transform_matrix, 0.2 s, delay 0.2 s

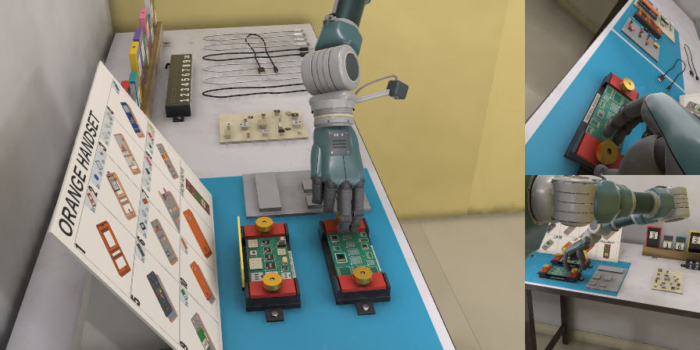R 446 -16 46, 1 0 -100, 4 100 0, 32, tips 15 23 124, 23 70 126, 6 70 125, -10 41 65, -21 39 59. Base. Camera 631 740 616, -7 -84 -54, -100 9 -2
matrix: -0.999 0.037 0.008 0.446 0.037 0.999 0.001 -0.016 -0.008 0.002 -1.000 0.046; gripper: 0.032; thumb: 0.015 0.023 0.124; index: 0.023 0.070 0.126; middle: 0.006 0.070 0.125; ring: -0.010 0.041 0.065; little: -0.021 0.039 0.059
base: 0.000 0.000 0.000

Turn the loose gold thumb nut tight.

matrix: -0.734 -0.679 0.005 0.445 -0.679 0.734 0.006 -0.019 -0.007 0.001 -1.000 0.046; thumb: 0.015 0.023 0.125; index: 0.023 0.069 0.126; ring: -0.010 0.041 0.066
